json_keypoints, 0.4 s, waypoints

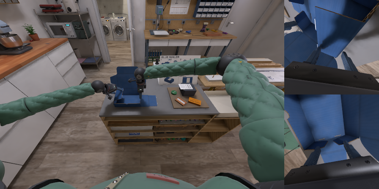R 732 -4 848, 4 0 -100, 100 -1 4, 75. L 763 201 855, 54 -43 -72, 1 86 -50, 66. Base. Camera 143 1 1430, 71 -2 -71, -3 -100 0
{"right": {"points": [727.6, -3.8, 967.7, 684.9, -3.7, 845.9, 779.7, -4.2, 849.6]}, "left": {"points": [697.7, 251.7, 942.0, 763.2, 238.0, 833.4, 762.4, 163.3, 876.8]}, "base": [0.0, 0.0, 0.000]}

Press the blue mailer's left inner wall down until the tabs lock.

{"right": {"points": [721.4, -0.5, 951.3, 696.0, -0.7, 829.2, 763.2, -1.0, 833.8]}, "left": {"points": [698.4, 251.7, 941.4, 763.8, 238.2, 832.8, 763.1, 163.4, 876.0]}}
